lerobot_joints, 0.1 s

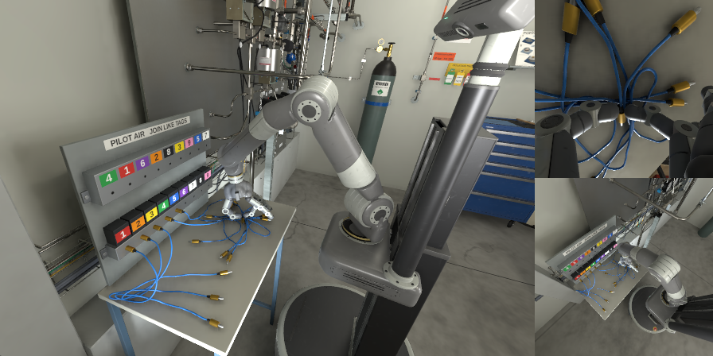R joints -39 31 -41 112 -142 -65 -25, 510 26 748, -17 -6 -98, -85 -49 18, 6, tips 0 -19 157, 30 114 165, 0 11 159, -30 115 165. Torso joints 561. Camera 97 750 1353, 36 -82 -45, -90 -43 6
{"j1.pos": -38.8, "j2.pos": 31.5, "j3.pos": -41.4, "j4.pos": 111.7, "j5.pos": -142.1, "j6.pos": -65.1, "j7.pos": -25.1, "grip.pos": 4, "thumb_x.pos": 0.0, "thumb_y.pos": -18.9, "thumb_z.pos": 157.3, "index_x.pos": 30.3, "index_y.pos": 114.3, "index_z.pos": 165.0, "middle_x.pos": 0.0, "middle_y.pos": 10.8, "middle_z.pos": 158.5, "ring_x.pos": -30.3, "ring_y.pos": 115.1, "ring_z.pos": 164.5, "t1.pos": 561.0}

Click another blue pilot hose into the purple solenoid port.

{"j1.pos": -40.1, "j2.pos": 31.3, "j3.pos": -42.2, "j4.pos": 112.1, "j5.pos": -143.4, "j6.pos": -63.9, "j7.pos": -24.2, "grip.pos": 0, "thumb_x.pos": 0.0, "thumb_y.pos": -9.4, "thumb_z.pos": 153.3, "index_x.pos": 30.3, "index_y.pos": 106.3, "index_z.pos": 170.0, "middle_x.pos": 0.0, "middle_y.pos": -0.3, "middle_z.pos": 152.3, "ring_x.pos": -30.3, "ring_y.pos": 106.9, "ring_z.pos": 169.6, "t1.pos": 561.0}
